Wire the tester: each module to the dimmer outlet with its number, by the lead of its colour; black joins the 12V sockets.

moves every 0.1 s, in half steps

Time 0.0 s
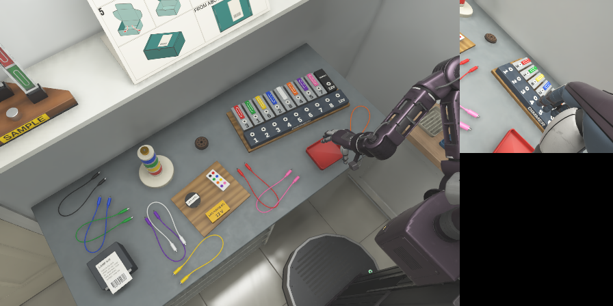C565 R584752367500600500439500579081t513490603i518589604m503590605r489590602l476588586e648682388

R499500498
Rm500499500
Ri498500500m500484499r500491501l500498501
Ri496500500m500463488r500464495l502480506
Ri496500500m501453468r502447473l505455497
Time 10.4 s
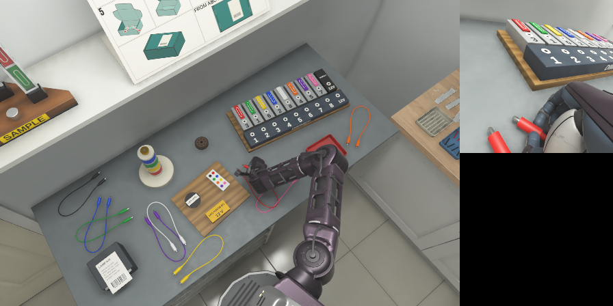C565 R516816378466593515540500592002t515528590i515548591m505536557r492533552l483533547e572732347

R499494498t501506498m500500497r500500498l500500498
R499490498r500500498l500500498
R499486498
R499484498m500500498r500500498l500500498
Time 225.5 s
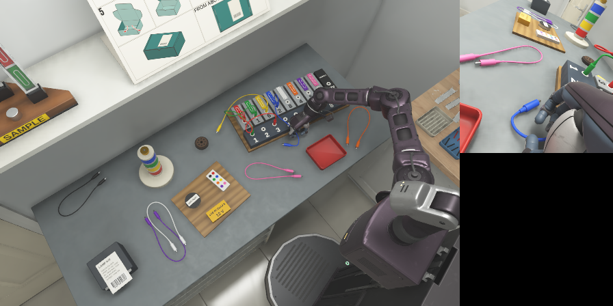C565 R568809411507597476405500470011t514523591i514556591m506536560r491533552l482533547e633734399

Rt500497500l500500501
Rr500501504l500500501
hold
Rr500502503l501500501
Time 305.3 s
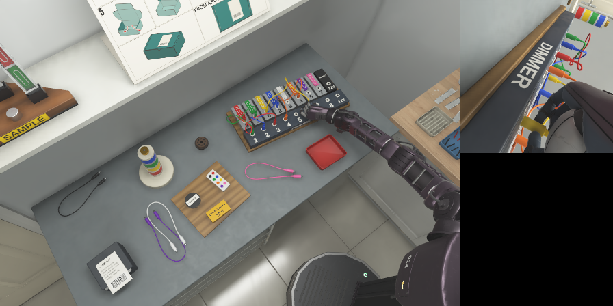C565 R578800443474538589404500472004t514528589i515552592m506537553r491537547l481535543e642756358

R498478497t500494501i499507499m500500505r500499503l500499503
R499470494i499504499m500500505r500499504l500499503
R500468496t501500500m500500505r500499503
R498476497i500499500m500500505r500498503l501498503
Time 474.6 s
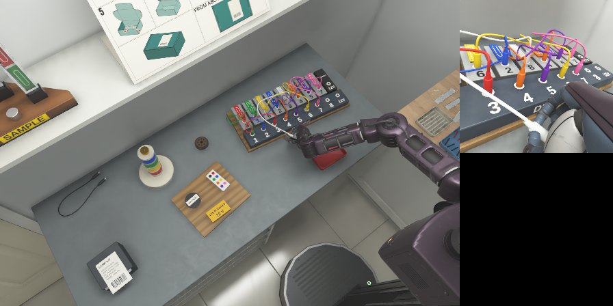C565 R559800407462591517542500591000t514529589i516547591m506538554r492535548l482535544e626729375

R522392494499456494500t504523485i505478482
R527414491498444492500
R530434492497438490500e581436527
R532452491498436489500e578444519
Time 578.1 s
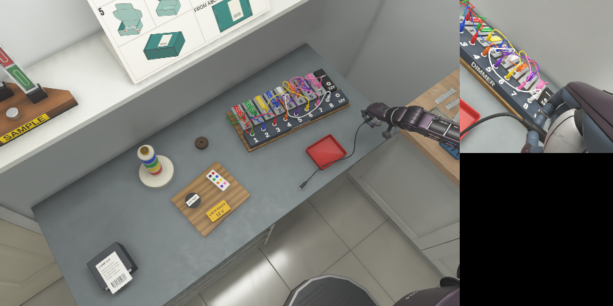C565 R624773406495600508448490585001t516529590i516546591m506538553r491536547l482535543e682712335

R529646513488504491500e453558518
R518644508492502493500
R512638505495502496500
R507624500
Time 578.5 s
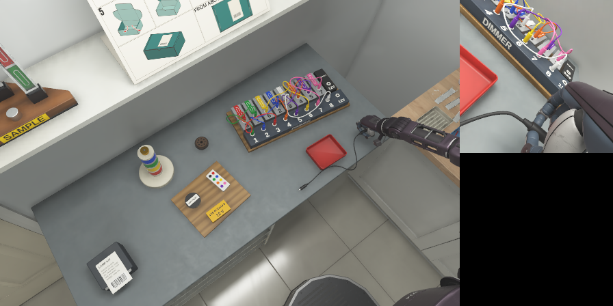C565 R629800408499600500449499586001t516529590i516546591m506538553r491536547l482535543e673724338

R504600500499502498500
R502566499
R499536498
R498514497
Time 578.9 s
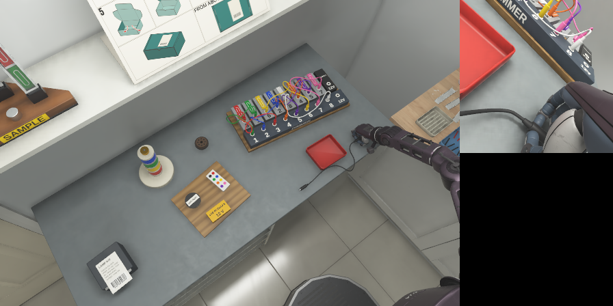C565 R629815408500600500450500586001t516529590i516546591m506538553r491536547l482535543e667736338

hold
hold
hold
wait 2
R499494498
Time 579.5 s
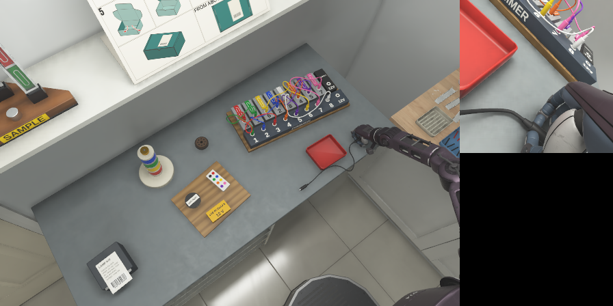C565 R629816408500600500450500586001t516529590i516546591m506538553r491536547l482535543e667737337

hold
hold
hold
Rt502519490i504482486
Rt500507497i501493496
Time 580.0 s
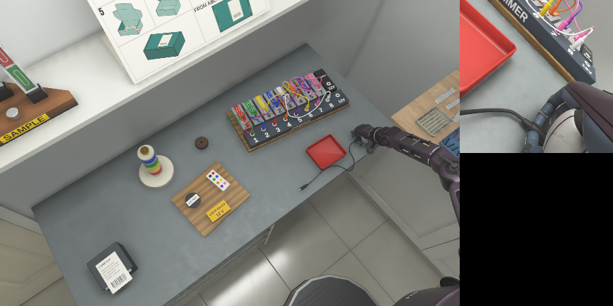C565 R629815408500600500450500586001t516528590i516546591m506538553r491536547l482535543e667736338

R500498496t500499500i500501500
Rt501497500i500503500
Rt500495501i499504500
Rt499493500i499509499m500499504r500498502l500500502
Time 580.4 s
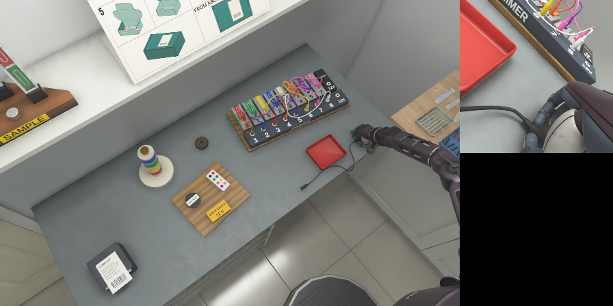C565 R629815408500600500450500586006t516525591i515549591m506538553r491536547l482535543e667736338

Rt499496499i499508500m500499506r500499502l500499503
Rt499500499i499505500m500499506r500498505l500498505
Ri500501501m500500505r500499503l500499503
hold
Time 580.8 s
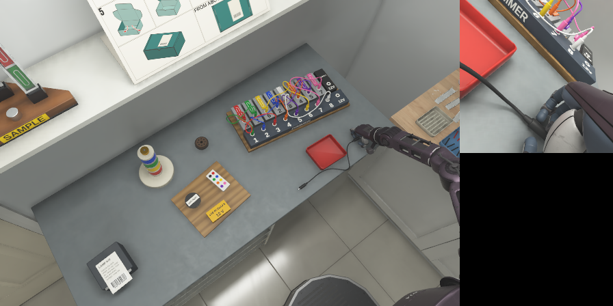C565 R629815408500600500450500586012t515522590i514557591m506536560r492534551l482533547e667736338

Rm500500502r500500502l501500501
hold
R498496497l500500501
R498486497m499500501r500500502l500500501
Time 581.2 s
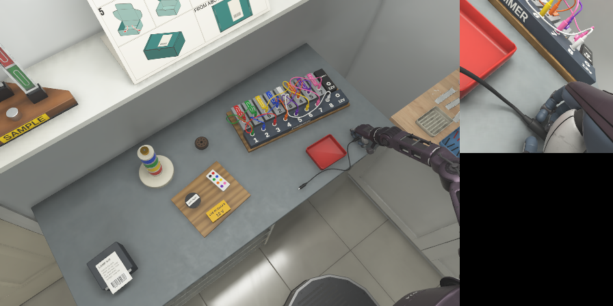C565 R629815408500600500450500586012t514522590i515556592m506536562r492534553l482533548e667736338

R500472496l500500501
R501452497r500500502l500500501
R501438497l500500501e523448503
R498434497
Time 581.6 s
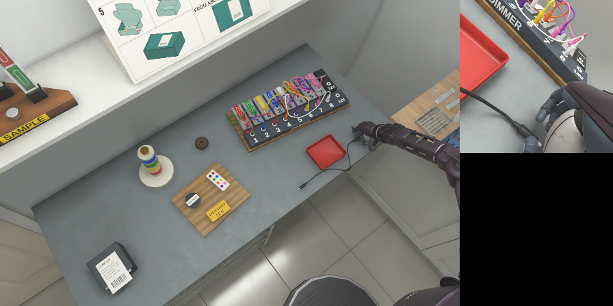C565 R629808408500600500450500586012t514523590i515557592m505536562r492534555l482533549e670730338

R499436494l501500501
R491422489498500501500
R479406480498498504500
R452418454496498509500
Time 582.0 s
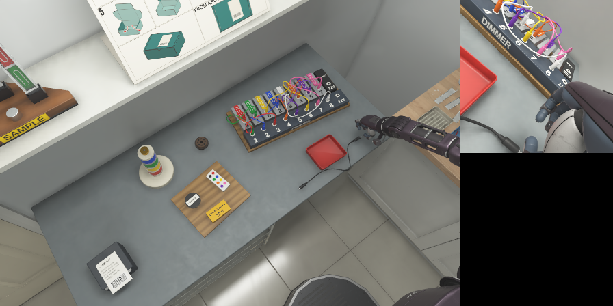C565 R628794407499600499450500586011t514523590i515557592m505536562r492534556l482533550e675721338

R424444429492498514500
R401478410490498518500
R390496402486498520500
R385510398487496521500
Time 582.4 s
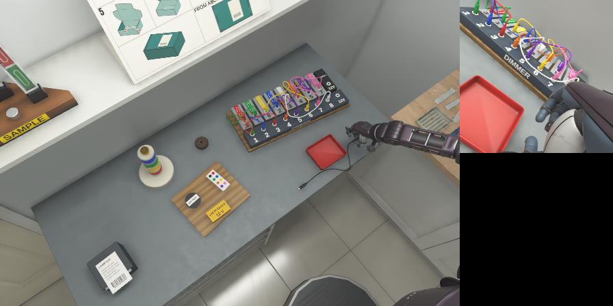C565 R611787393489599494448500586011t514523590i515557592m505536562r492534556l482533550e676716337

R387518397487496521500
R387530397487496521500
R391540401486498520500
R401556410488498519500
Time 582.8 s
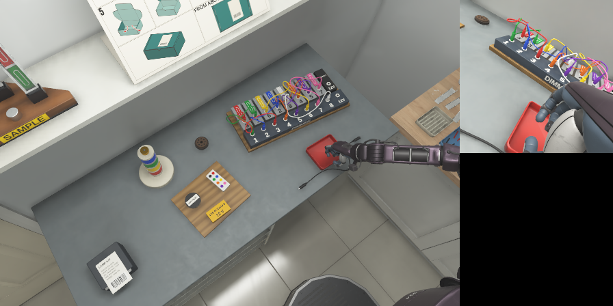C565 R593791376478597486447500585011t514523590i515557592m505536562r492534556l482533550e670722339

R415566422488498516500
R441562446493500511500
R465548467495500507500
R485526486
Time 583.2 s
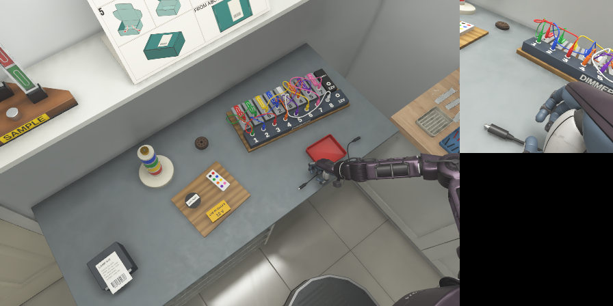C565 R577803363469593480446500584011t514523590i515557592m505536562r492534556l482533550e663733339

R495510491
hold
hold
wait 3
R500500500
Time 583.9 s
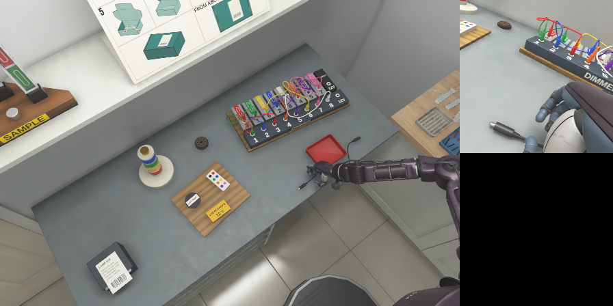C565 R577805362469593479446500584011t514523590i515557592m505536562r492534556l482533550e662734339

hold
hold
R501500497
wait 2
R485512490500496500500e482506501
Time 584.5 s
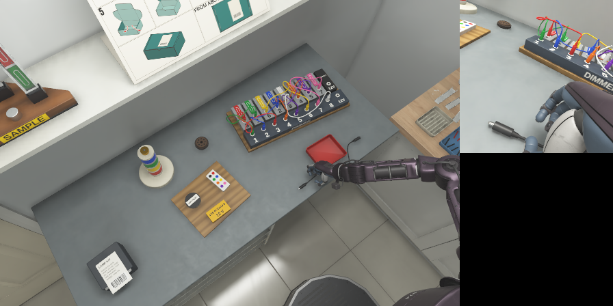C565 R577805362469593479446500584011t514523590i515557592m505536562r492534556l482533550e662734339

R470528485500494500500e468514500
R460542479500492500500e457524497
R463546480500492500500e459532494
R475542485e473526493
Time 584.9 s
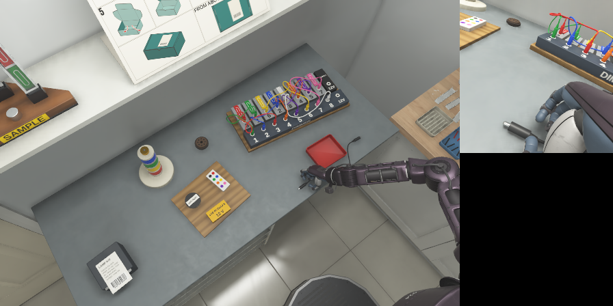C565 R571812360470593478442501581011t514523590i515557592m505536562r492534556l482533550e655738338

R489530493
R498516497
hold
R501500497
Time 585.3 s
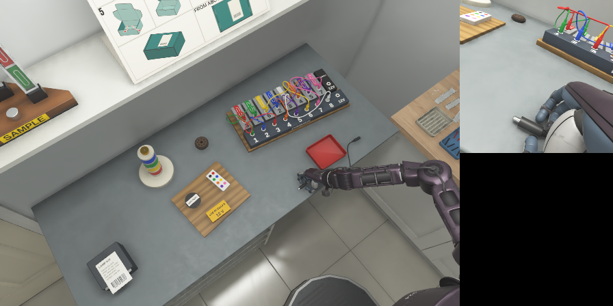C565 R569816359470593477441500581011t514523590i515556592m505536562r492534556l482533550e653741338

hold
Rt500505500i500495500
hold
Ri500495500
Ri501495500
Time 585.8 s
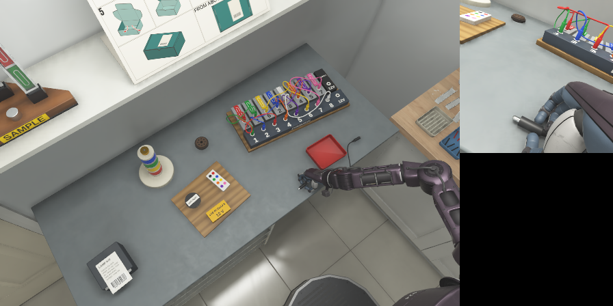C565 R570816359470593478441500581005t515527590i515552592m505536562r492534556l482533550e653741338

Ri501495500
Rt500496500i501495500
Rt500499499i500499499
Rt500503498i500498498m500500498r500500498l500500499
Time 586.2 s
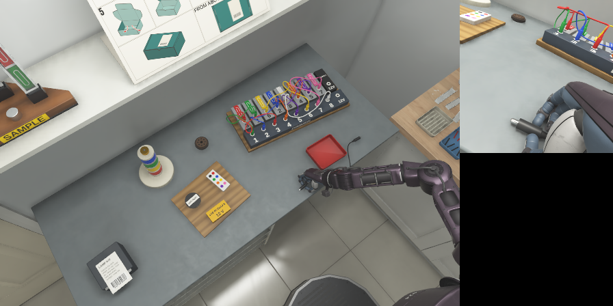C565 R570816359470593478441501581005t514525590i516548592m505536562r492534556l482533550e653741338

Rt501507497i501496497m501500497l500500498
Rt501505498i501497498r500500497
Rt500503500i500497500m500500497l501500498
Rt500502501i499498500m500500497r500500498l501500498
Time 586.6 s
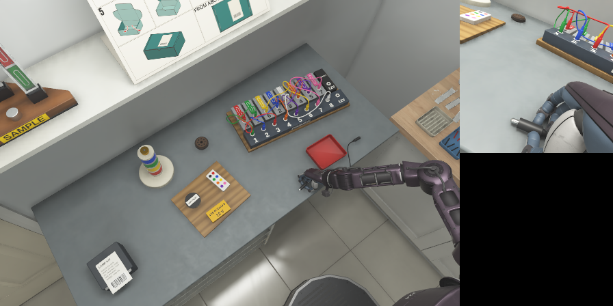C565 R570816359470593478441501581002t515528589i516548591m506536559r492534553l482533548e653741338

R499496498t500502500i500498499r500500498
R499492498m500501498r500500498l500500498
R499488498r500501498
R499484498t501503499i501497499l500501499
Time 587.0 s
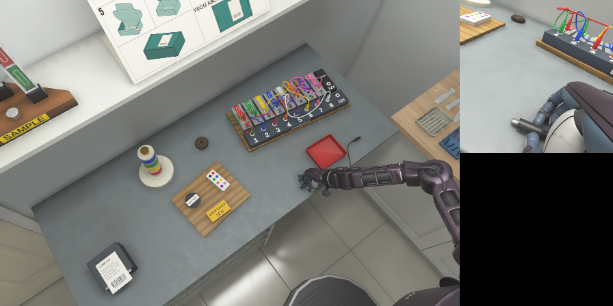C565 R570815359470593478441501581003t514527590i516548591m505537556r492534551l483533546e653740338

R500486496
R500490496
hold
R499498498
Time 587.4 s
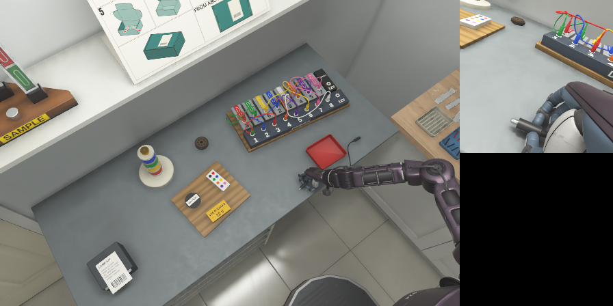C565 R570813359470593478441500581003t515527590i516548592m505537556r492535550l482534545e654739338

hold
R499496498502498499500t500505498i500496498
R499484498506494494500t501508496i501492496
R499466498510490489500t502512494i502488493m500500499r500501499l500500499
R502434499520480479500m500500498r500501498
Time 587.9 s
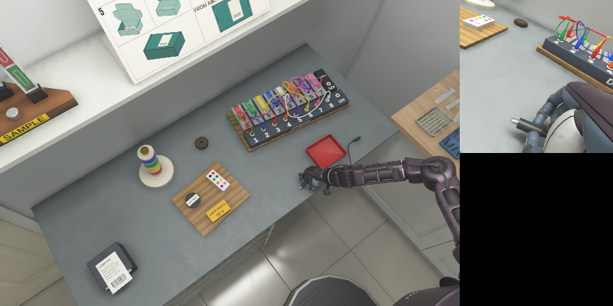C565 R570811359473594480439500579002t515528590i516547591m505537556r492535550l482534545e653737339

R504408500528470469500t502512495l500501498
R511386503535464465500t502515493i503487492m500500498r500501498e489382513
R517380506539462463500t502517491i504485490
R527378510543460466500t502519489i504483488
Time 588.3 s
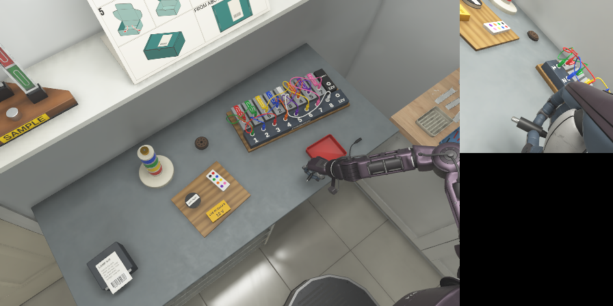C565 R573790361498600500422499562001t515529590i515547591m505537553r492536547l482535543e652718341

R534378515545460467500t503521487i505481486
R543378519547460470500t503523484i505479483e542426489
R550380522549460473500t503524483i505478482
R556382525551460477500
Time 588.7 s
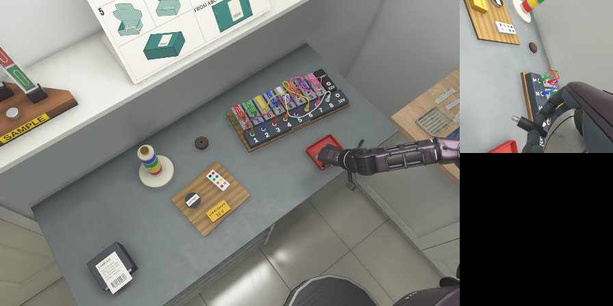C565 R582767366512594532408498539000t515530590i516547591m505537553r492536547l482535543e659703340

R564380530552460479500e584460477
R572382537553462483500
R580384541553462488500
R584386544552464490500e616510460
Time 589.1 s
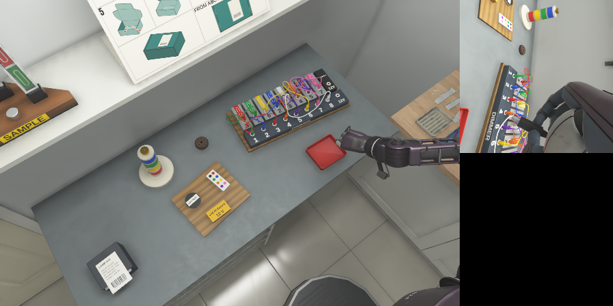C565 R594747373510579561402499517000t515530590i516547591m505537553r492536547l482535543e677697334

R585386546550464494500t504521485i505479484m500501499e610520454
R573382550544470495500t503517489i504482488r499500499l500501499
R559380554536474498500t502513493i503486492m500501499
R548388570530480499500t501510494i502488493
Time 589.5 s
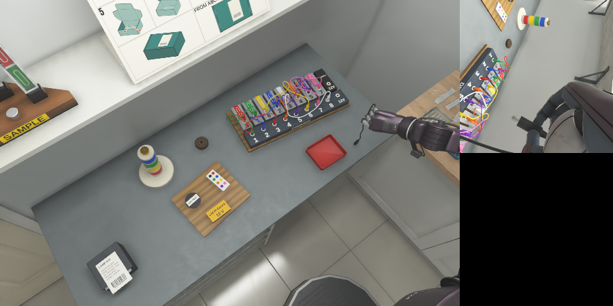C565 R609722385495556583400500495001t515529590i515547592m505538552r491536547l482536542e694699326

R545402589525482499500t501512493i503487492
R546432607524484502500t502515491i503485490l500499500
R548460613524484502500t502518489i503483488
R540486592523486503500t503520487i504481486m500499501
